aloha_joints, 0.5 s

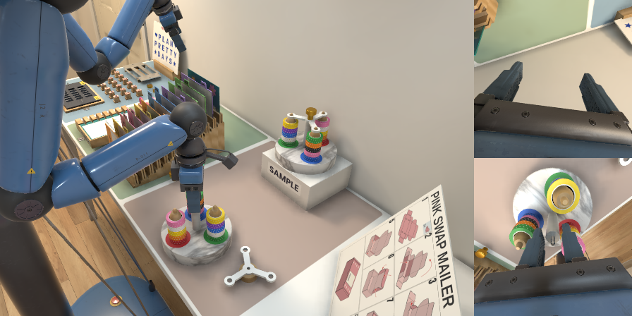R joints 5 -27 133 0 -106 -151, 262 -233 985, 0 0 -100, -57 -82 0, 31. L joints 15 20 115 0 -108 -40, 574 349 1166, 44 11 -89, 36 89 29, 94. Torso joints 832. Base. Camera -50 -795 1573, 50 64 -58, 79 -61 1
[0.267, 0.351, 2.000, 0.007, -1.882, -0.700, 1.00, 0.096, -0.473, 2.324, -0.001, -1.853, -2.628, 0.32, 0.832, 0.000, 0.000, 0.000]

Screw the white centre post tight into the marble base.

[0.267, 0.350, 2.001, 0.007, -1.883, -0.700, 1.00, 0.095, -0.472, 2.325, 0.000, -1.856, -2.520, 0.13, 0.832, 0.000, 0.000, 0.000]
